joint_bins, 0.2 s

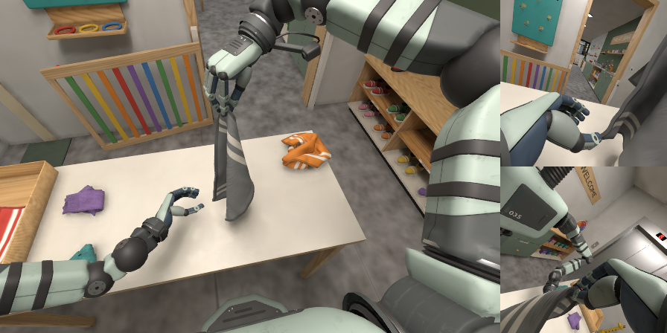R joints 126 29 66 78 17 -81 -99, 446 -36 427, -18 29 -94, -49 80 34, 0, tips 15 30 105, 18 43 106, 2 40 106, -10 38 102. L joints 77 53 43 125 -47 25 -46, 440 68 135, 21 -92 -34, -98 -21 -1, 33, tips 13 -17 104, 18 -62 105, 3 -62 105, -10 -63 102. Torso joints 747. Base. Head -12 54. Camera 126 -14 690, 57 -12 -81, -21 -98 0

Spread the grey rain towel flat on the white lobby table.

128 128 128 128 128 128 128 0 128 128 128 128 128 128 128 128 128 128 128 128 123 115 132 122 124 136 129 104 128 128 128 128 128 128 128 128 128 128 128 128 128 128 128 128 128 128
